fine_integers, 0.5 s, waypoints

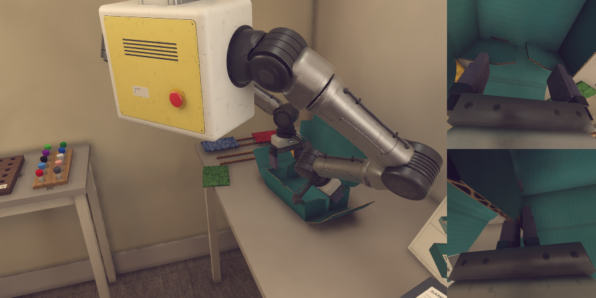R 360 -270 865, 51 -29 -81, 50 87 1, 9. L 459 -47 884, 0 0 -100, -87 50 0, 90. Base. Camera -692 -619 1565, 72 53 -44, 57 -82 -6
35975,-26953,86483,6580,24378,-2072,850,45907,-4685,88425,-15754,27177,-39,9022,0,0,0

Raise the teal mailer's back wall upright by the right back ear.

34994,-26416,87983,6547,24429,-2101,2556,45793,-4521,88025,-15713,27168,-27,9005,-2,-5,3
